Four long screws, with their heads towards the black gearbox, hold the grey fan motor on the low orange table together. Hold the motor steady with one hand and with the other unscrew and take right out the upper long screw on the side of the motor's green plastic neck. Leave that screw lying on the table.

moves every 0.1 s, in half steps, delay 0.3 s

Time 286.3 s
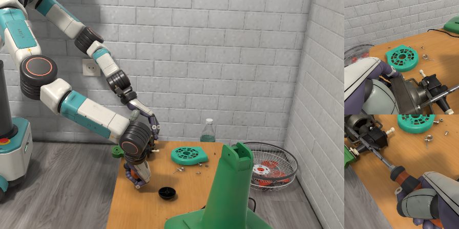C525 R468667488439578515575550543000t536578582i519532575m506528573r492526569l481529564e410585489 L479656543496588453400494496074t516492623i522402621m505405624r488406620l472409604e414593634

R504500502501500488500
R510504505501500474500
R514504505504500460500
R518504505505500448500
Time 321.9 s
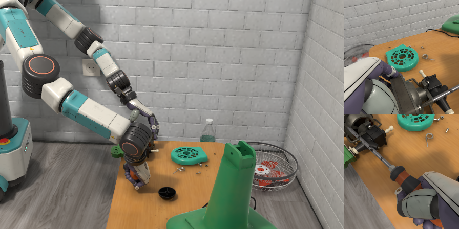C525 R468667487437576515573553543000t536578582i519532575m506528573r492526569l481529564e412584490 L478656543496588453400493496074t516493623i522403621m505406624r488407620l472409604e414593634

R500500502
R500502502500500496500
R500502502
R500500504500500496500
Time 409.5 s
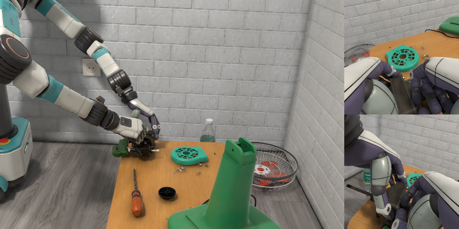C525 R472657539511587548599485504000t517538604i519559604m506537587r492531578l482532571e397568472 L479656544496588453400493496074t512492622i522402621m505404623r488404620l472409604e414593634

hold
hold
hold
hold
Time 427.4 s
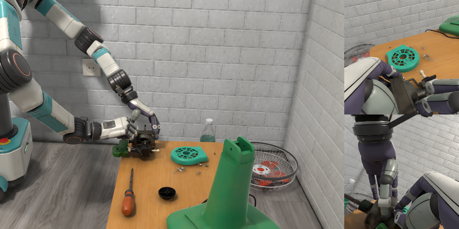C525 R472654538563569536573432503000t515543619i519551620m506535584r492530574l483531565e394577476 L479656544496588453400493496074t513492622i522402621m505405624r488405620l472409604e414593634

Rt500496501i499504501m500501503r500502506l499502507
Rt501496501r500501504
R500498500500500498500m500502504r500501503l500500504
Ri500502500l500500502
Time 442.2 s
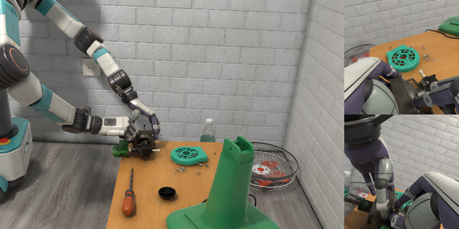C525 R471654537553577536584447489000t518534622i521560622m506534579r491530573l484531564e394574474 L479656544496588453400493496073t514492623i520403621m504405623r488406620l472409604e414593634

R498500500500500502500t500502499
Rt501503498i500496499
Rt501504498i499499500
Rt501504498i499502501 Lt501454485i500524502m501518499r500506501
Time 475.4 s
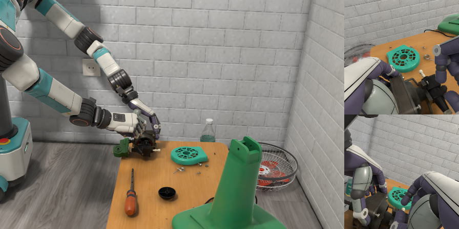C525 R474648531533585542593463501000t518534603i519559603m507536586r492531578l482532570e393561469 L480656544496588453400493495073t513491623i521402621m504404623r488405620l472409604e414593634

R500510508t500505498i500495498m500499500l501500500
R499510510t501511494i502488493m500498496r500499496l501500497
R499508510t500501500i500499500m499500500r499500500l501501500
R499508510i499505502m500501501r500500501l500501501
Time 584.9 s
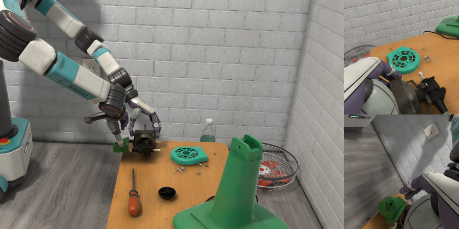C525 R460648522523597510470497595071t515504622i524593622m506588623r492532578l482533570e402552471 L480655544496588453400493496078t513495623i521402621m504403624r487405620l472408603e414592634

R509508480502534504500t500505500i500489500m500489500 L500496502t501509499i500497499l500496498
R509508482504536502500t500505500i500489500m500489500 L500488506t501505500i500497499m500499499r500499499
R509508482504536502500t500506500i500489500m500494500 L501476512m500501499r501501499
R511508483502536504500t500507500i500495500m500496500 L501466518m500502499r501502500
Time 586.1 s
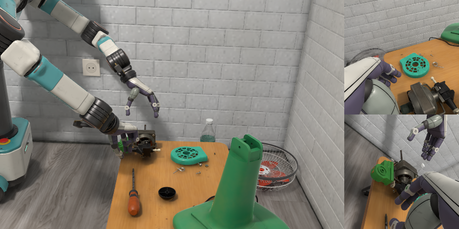C525 R466653507520598500542492590025t515526622i524567623m506566622r492531578l482532570e396550468 L476638557496588453400493495090t515504622i521398620m504400623r487400619l472403601e417589651

hold
R498496506 Li500501500
hold
hold
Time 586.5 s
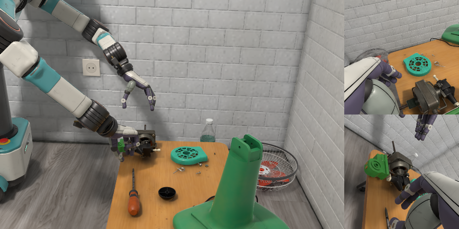C525 R467654506519598499551491586024t515528622i523567623m506567623r491531578l482532571e395551468 L473635561496588453400493495088t515504622i521401621m504401623r487400619l472402601e416588658

R500498500 L502500502
Le488520495
Le473542489
L500498500
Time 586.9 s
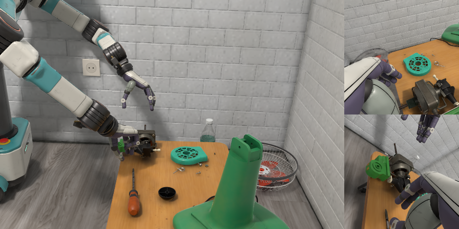C525 R467654506519598499550491586024t515528622i523567623m506567623r491531578l481532571e395551468 L473635561496588453400493495088t515504622i521402620m504401623r487400619l472402601e417588658

hold
hold
hold
hold
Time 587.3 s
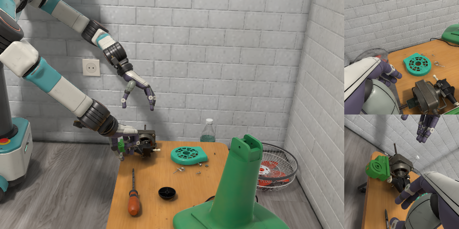C525 R467654506519598499550491586024t515528622i523567623m506567623r491531578l481532571e395551468 L473634561496588453400493495088t515504622i521402620m504401623r487400619l472402601e416589658

L502498502
hold
R500500500500502500500
R502500498500506500500
R504502494500514502500
R505504488502522502500 L502500502
R507506486502528502500
R509506484502530502500
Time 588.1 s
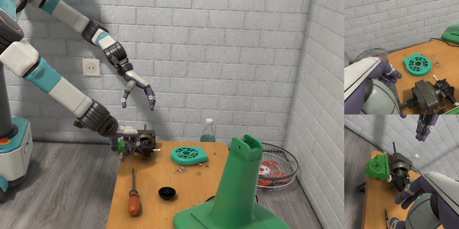C525 R468655505518598499555491583024t515528622i523567623m506567623r491531578l481532571e395551468 L473634561496588453400493496088t515504622i521402620m504401623r487400619l472402601e416589658

R509506484502532502500
R509508482502534504500
R511506483502534504500
R511506485502532502500
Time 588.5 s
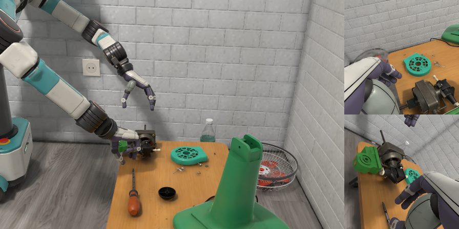C525 R469656502516599497570491571024t515528622i523567623m506567623r491531578l481532571e395551468 L473634561496588453400493495088t515504622i521402620m504401623r487400619l472402601e416589658

R509506484502532502500
R509508482502534502500
R511506483500534502500
R509506484500532502500
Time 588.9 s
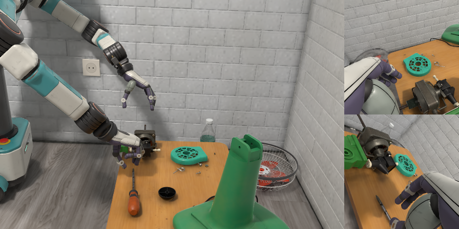C525 R471658498512599495586492551024t515528622i523567623m506567623r491531578l481532571e395552468 L473634561496588453400493495088t515504622i521402620m504401623r487400619l472402601e416589658

R509504486502532502500
R509506486502530504500
R509504488502524502500
R504502492500516500500
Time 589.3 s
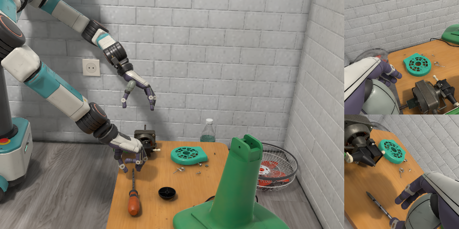C525 R473660494508599494596494527024t515528622i523567623m506567623r491531578l481532571e396554468 L473634561496588453400493495088t515504622i521402620m504401623r487400619l472402601e416589658

R502500494500508500500
hold
hold
hold
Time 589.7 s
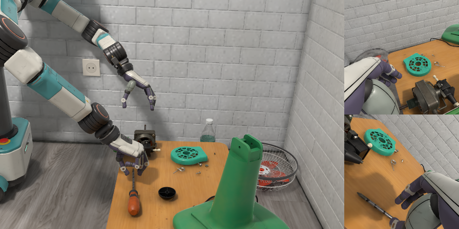C525 R475661492506600494599495511024t515528622i523567623m506567623r491531578l481532571e397555469 L473634561496588453400493495088t515504622i521402620m504401623r487400619l472402601e416589658

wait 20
R498500500 L500498498
R498504500 L500496494
R500510500 L499496484
R500514500 L497496476
R500518502 L497494474
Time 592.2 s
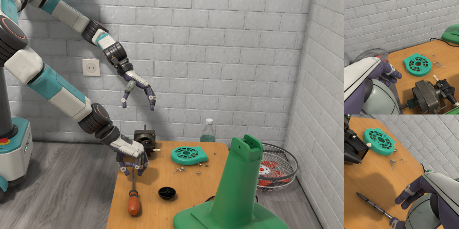C525 R475661492506600494599495511024t515528622i523567623m506567623r491531578l481532571e397555469 L473634561496588453400493495088t515504622i521402620m504401623r487400619l472402601e416589658

R498520502 L497494476
R500518500 L497494482
R500514500 L499496490
R500510500
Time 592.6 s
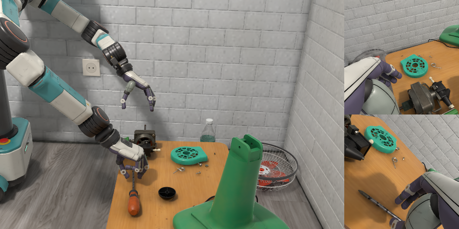C525 R475665492506600494599495511024t515528622i523567623m506567623r491531578l481532571e398558470 L473634556496588453400493495088t515504622i521402620m504401623r487400619l472402601e417589654

R500506498
hold
hold
hold
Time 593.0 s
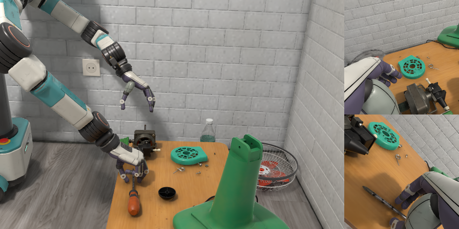C525 R475668492506600494599495511025t515528622i523567623m506567623r491531578l481532571e399560471 L473633554496588453400493495088t515504622i521402620m504401623r487400619l472402601e417589651

hold
Rt500503500i500496500m500496500
Rt500504500i500495500m500495500
Ri500494499m500495500
Rt500504500i500494499m500495500
Rt500504500m500495500
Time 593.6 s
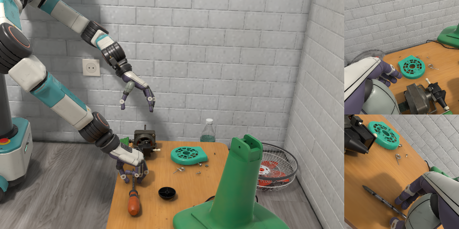C525 R475669492506600494599495511022t515529622i523565623m506565623r491531578l481532571e399560471 L473633554496588453400493495088t515504622i521402620m504401623r487400619l472402601e417589651

Rt500504500i500498500m500495500
Rt500504500i500498500m500495500
Rt500504500i500496499m500495500
Rt500505500i500496499m500495500
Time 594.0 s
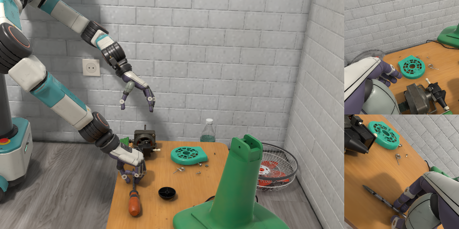C525 R475669492506600494599495511011t515533622i524559622m506559623r491531578l481532571e398560471 L473633554496588453400493495088t515504622i521402620m504401623r487400619l472402601e417589651

Rt500505500i500496499m500496500
Rt500500499i500497499m500500499
Rt501509496m500494497l501500500
Rt503526487i498490496m499485492r501499496l501500497
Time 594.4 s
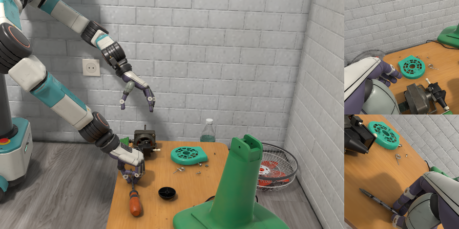C525 R475668492506600494599495511004t515535622i524555621m506554624r491531578l481532571e398560471 L473633554496588453400493495088t515504622i521402620m504401623r487400619l472402601e417589651

Rt506539476i496483492m498478487l502499496
Rt507541473i495481491m499476485r500499496
Rt508538476r500499496l502500496
Rt507529482i497486493r500499496l502499496
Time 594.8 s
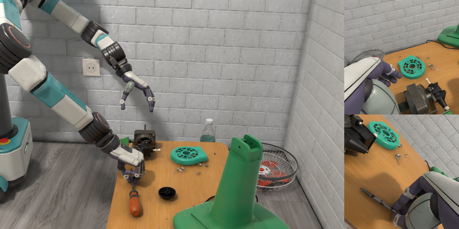C525 R475668492506600494599495511000t514539620i523552620m502553623r492530576l482532568e399560471 L473633554496588453400493495088t515504622i521402620m504401623r487400619l472402601e417589651

Rt507529483m498478487r500499496l501499496
Rt505525487i497489495m498481489r500499496l501499496
Rt504521490i497492496m498483491r500499496
Rt503516494i498495498m498485493l500501499 L500498498e490514495
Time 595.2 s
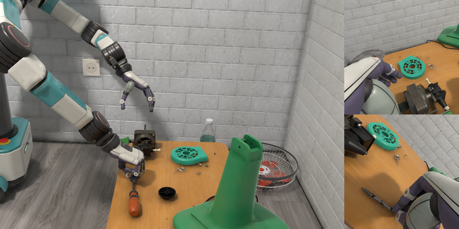C525 R475668492506600494599495511000t514544619i523548619m506551622r492529572l484531563e398560471 L473633554496588453400493495088t515504622i521402620m504401623r487400619l472402601e417589651

Rt503511497i499497499m498488495r500501498l500501501 Le473538487
Rt502505499i501499500m498491496r500501500l500501503 Le459554478
Rt501503500i500499500m498492496r500501502l500500504 Le451556471
Rt501505498m498494497r499501502l500500505 Le450552465
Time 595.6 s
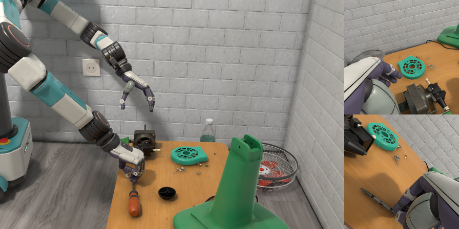C525 R475667492506600494599494511000t514543620i522550620m507551623r492528569l483531560e398560471 L473633554496588453400493496088t515504622i521402620m504401623r487400619l472402601e416590651

Le450548461
Rt501506498r500500501l500501503 Le448544457
Le449538451
Le464524464
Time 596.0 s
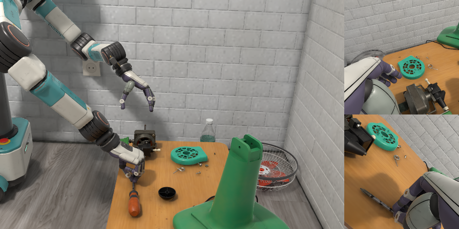C525 R475667492506600494599494511000t515542621i523551620m507552624r492530572l483531564e398560471 L473633554496588453400493496088t515504622i521402620m504401623r487400619l472402601e406602645

hold
hold
L500500500
hold
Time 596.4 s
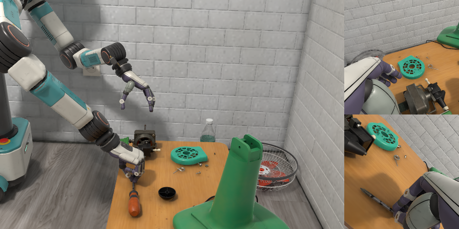C525 R475667492506600494599494511000t515543621i523551620m507552624r492530573l482531566e398560471 L473633554496588453400493496088t515504622i521402620m504401623r487400619l472402601e397609635

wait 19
Rl500500501
R496508502t501504499i500501500m499496498r500500501l500500502
R496504502t501497500i501506502m499503499r499501502l500501502
R498500502t500490501i502511503m500510500r499501503l500501502
R498496500t500488501i501511502m500511499r500501503l500501502
R500492494498500500500t500488501i499507501m500510499l500501502
